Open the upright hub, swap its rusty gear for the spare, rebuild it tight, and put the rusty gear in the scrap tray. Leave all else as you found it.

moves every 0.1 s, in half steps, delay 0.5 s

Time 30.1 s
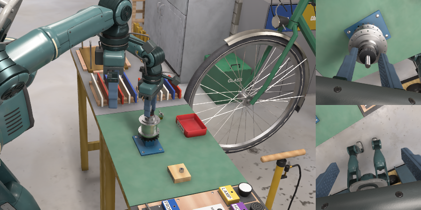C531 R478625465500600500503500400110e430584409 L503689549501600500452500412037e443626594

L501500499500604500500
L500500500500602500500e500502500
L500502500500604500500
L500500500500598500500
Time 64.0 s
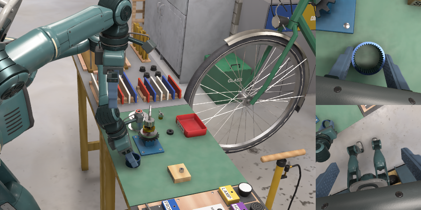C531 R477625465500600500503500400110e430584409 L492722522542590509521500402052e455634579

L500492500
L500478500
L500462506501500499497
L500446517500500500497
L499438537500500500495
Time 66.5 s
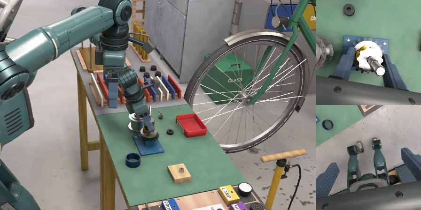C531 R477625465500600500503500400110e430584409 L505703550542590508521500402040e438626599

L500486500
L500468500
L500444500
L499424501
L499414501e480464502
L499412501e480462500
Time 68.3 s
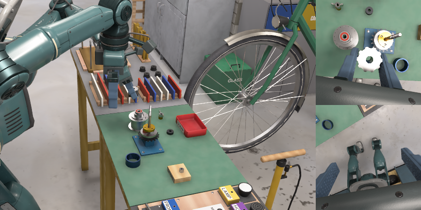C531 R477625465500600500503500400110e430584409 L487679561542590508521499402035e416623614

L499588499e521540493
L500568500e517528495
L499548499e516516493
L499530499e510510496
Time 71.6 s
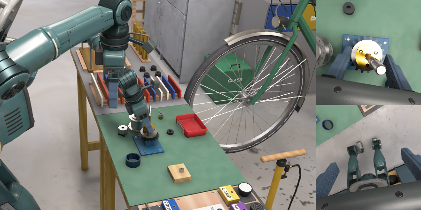C531 R478625465500600500503500400110e430584409 L505705550541591508521500402057e438635602

hold
hold
hold
L500484500
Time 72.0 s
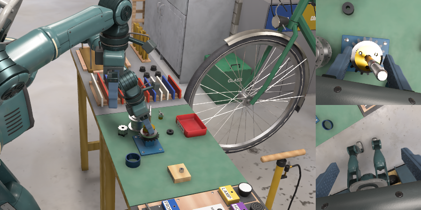C531 R477625465500600500503500400110e430584409 L505705550542590508521500402052e438635602

L500468500e497478497
L500446500e492468500
L500430500e490470501
L500418500
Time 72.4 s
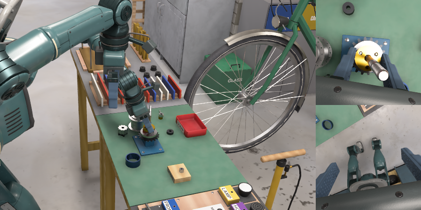C531 R478625465500600500503500400110e430584409 L505705550542590508521500402043e438635602

L500414500
L496418498
L489428494
L466454488
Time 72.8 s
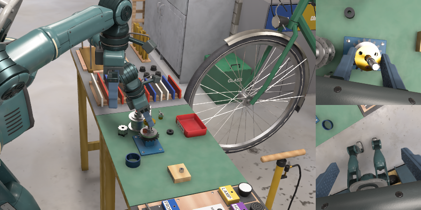C531 R478625465500600500503500400110e430584409 L505697550542590508521499402043e437631602

L440482480
L424518476e484496510
L423546474e490502507
L438574479
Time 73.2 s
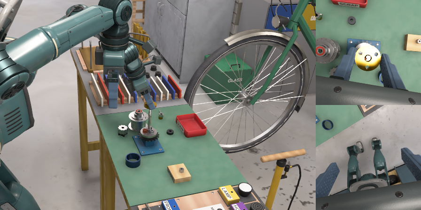C531 R478625465500600500503500400110e430583409 L504679549542591508521499402043e434625603

L458592485
L479602492
L492604497
L496604498e524542491
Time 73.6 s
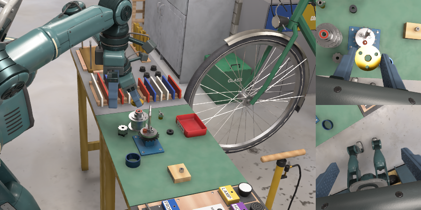C531 R477625465500600500503500400110e430584409 L491678545542590509521500402043e431623605

L497600500e523538489
L500586500
L500570500
L497548500
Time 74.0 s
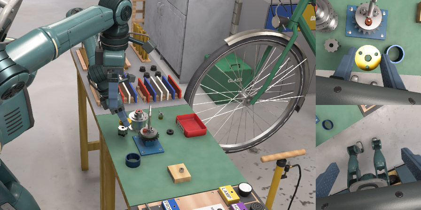C531 R478625465500600500503500400110e430584409 L483698542542590509521500402043e433629605

L497530500
L500514500
hold
hold
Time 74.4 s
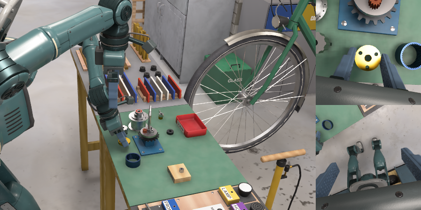C531 R478625465500600500503500400110e430584409 L483719542542590509521500402043e438639603

L500502500500500500515
hold
hold
hold
hold
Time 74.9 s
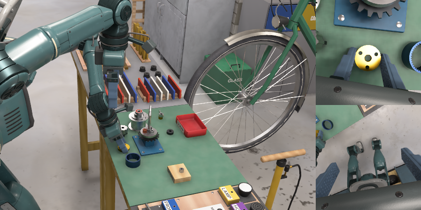C531 R477625465500600500503500400110e430584409 L483724542542590509521500402043e440643602

L500490503
L500472503501498501492
L501448501500496500500e491468505
L501432501500494500480e490460504
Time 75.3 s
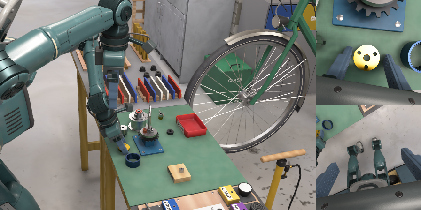C531 R477625465500600500503500400110e430584409 L483724542542590509521500402057e440643602

L506424503500490500500e490460501
L514424506500488500486
L529440511500488500500
L546460517501490501500
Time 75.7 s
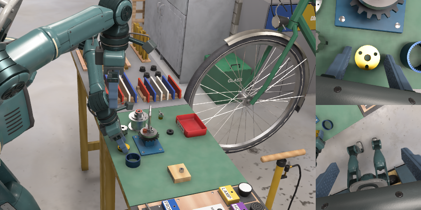C531 R478625465500600500503500400110e430584409 L483721542542590509521500402055e439642602

L556486521
L559508521
L548514515
L535510511
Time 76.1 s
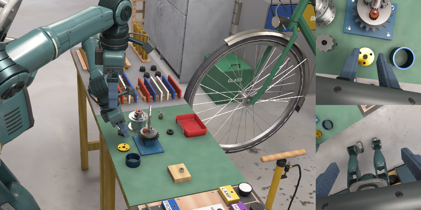C531 R477625465500600500503500400110e430584409 L484706543541590512528500404027e437633603

L518504505
L506502503499500499500
L500500500
hold
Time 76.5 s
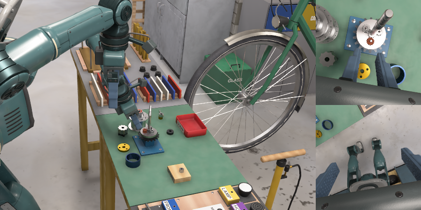C531 R478625465500600500503500400110e430584409 L496701547540591514532500405027e438632602

hold
hold
L500512500e503498497
L499522499
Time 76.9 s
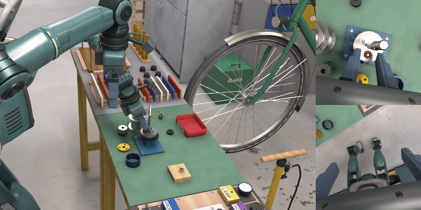C531 R478625465500600500503500400110e430584409 L500703548540591514532500405027e439633601

L499524499
L500524500
L500514500
hold
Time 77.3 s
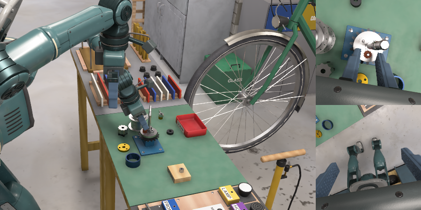C531 R478625465500600500503500400110e430584409 L500703548540591513532500405027e439633602

hold
L500500500500500500480
hold
hold
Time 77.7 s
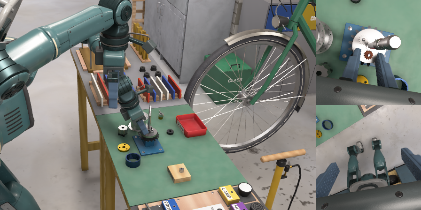C531 R478625465500600500503500400110e430583409 L500708548540591513532500405027e440635601

hold
hold
hold
L500486500
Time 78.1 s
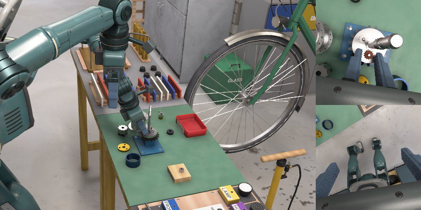C531 R478625465500600500503500400110e430583409 L500708548540591513532500405018e440635601

L497472500
L487458495
L476456490
L460468472
L461486460e512482483
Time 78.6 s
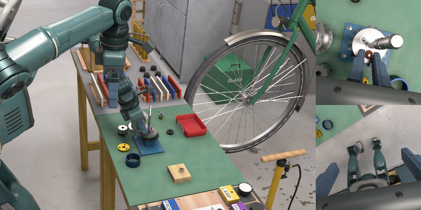C531 R478625465500600500503500400110e430583409 L500708548540591513532500405014e440635601

L497508448
L535520439
L557530429
L562538424
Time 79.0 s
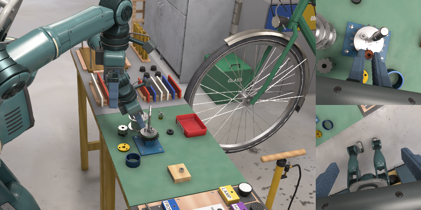C531 R477625465500600500503500400110e430583409 L497700546541590513532499405014e438632602

L558552431
L549564442
L528570468e525534454
L509568489e512530478
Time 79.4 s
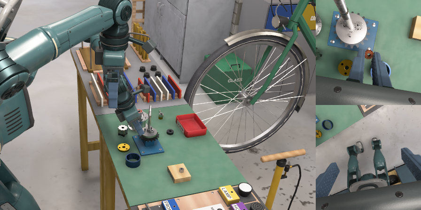C531 R478625465500600500503500400110e430583409 L498702534540591514532500405014e445631594

L501552499
L499534501
L500516500
hold
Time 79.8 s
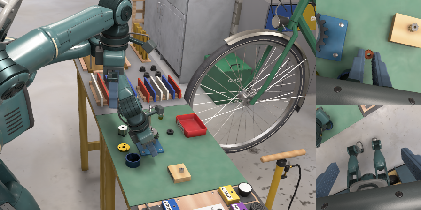C531 R478625465500600500503500400110e430583409 L510714520540591513532500405014e456638578

hold
hold
L499506501500502500513
hold
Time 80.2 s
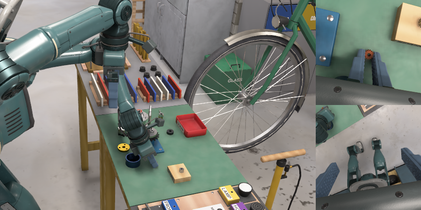C531 R477625465500600500503500400110e430584409 L510724520541590513532499405014e458644574

hold
hold
L500496503
L500482503
L507458496
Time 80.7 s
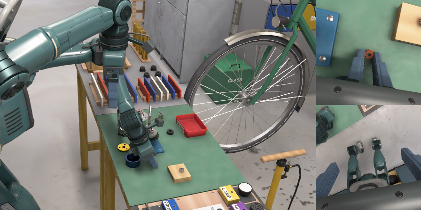C531 R477625465500600500503500400110e430584409 L510724520541590513532500405019e458644574

L517440489
L539442477
L567458460501502501500
L583474451
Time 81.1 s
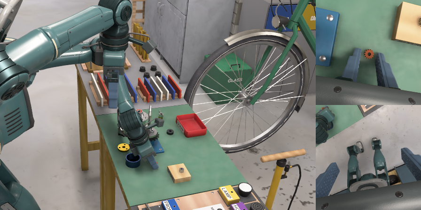C531 R478625465500600500503500400110e430584409 L510723520541590513531500405027e458644574

L576486452500502500500
L556500466
L532518481
L514522492
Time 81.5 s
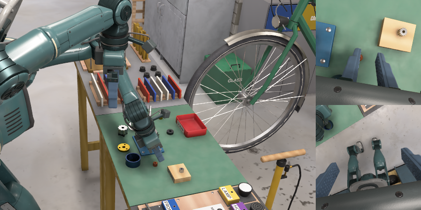C531 R477625465500600500503500400110e430584409 L516712516541590513531500405027e458639572

hold
hold
hold
hold
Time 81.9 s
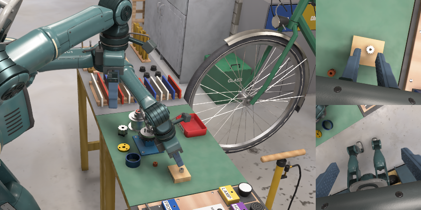C531 R477625465500600500503500400110e430584409 L530710507540591513530500405027e462642558

L504512502
L506522503500498500500
L503528503
L501526501500498500500
L501518501
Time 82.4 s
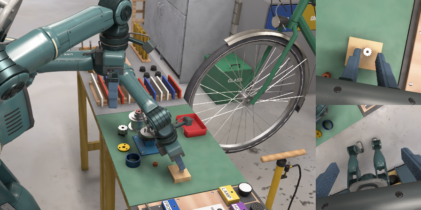C531 R477625465500600500503500400110e430584409 L531713507540591513530500405027e463644556

hold
L500500500
L500500500500500500480
hold
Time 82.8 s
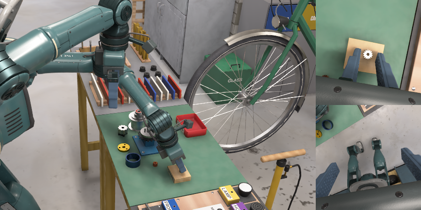C531 R478625465500600500503500400110e430584409 L532716507540591513531500405027e463646555

L500500500
hold
hold
hold
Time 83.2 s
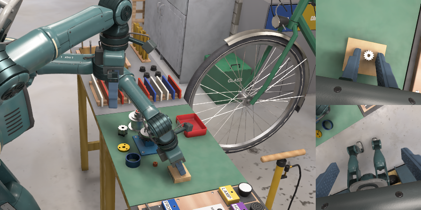C531 R478625465500600500503500400110e430584409 L532719507540591513532500405027e463648554

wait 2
L500486500
L499472501
L494452506
L484440512e494456528
L461448535e486452558
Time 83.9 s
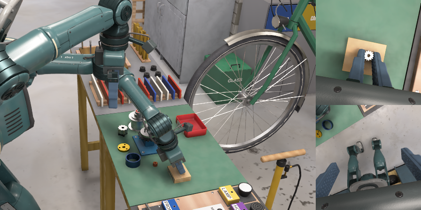C531 R478625465500600500503500400110e430584409 L532719507540591513532500405014e463648554

L438462554e477460583
L426474565e470466590
L424482568e464472587
L421488568e460478583
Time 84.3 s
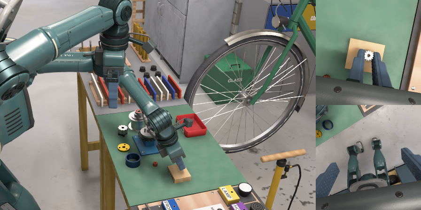C531 R478625465500600500503500400110e430584409 L532713508540591513532500405014e463644556

L421488568
L422488566
L425490566
L435492562
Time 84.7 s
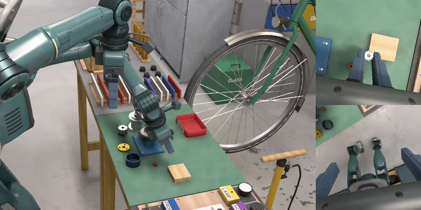C531 R478625465500600500503500400110e430584409 L522704516541590513531499405014e458635572

L452494557
L492504547
L529514536
L538518522e501504501
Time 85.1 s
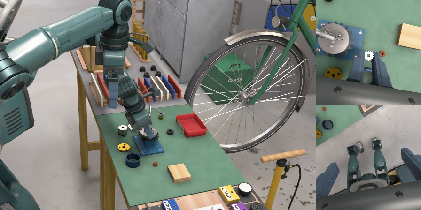C531 R478625465500600500503500400110e430584409 L503700532541590513531500405014e448631590

L528518512500498500500
L514510506
hold
hold
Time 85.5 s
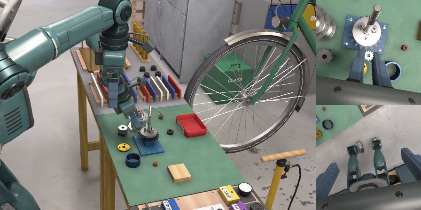C531 R477625465500600500503500400110e430584409 L494699545541590513531500405014e438631602

hold
L500506497
L500514497
L500518500
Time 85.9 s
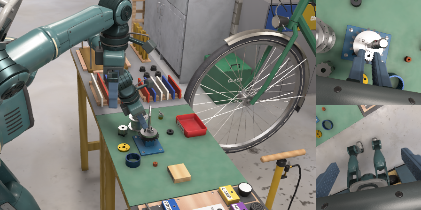C531 R478625465500600500503500400110e430583409 L500703548540591514532500405014e439633601

L499522499
L500524497
L499518499
hold
hold
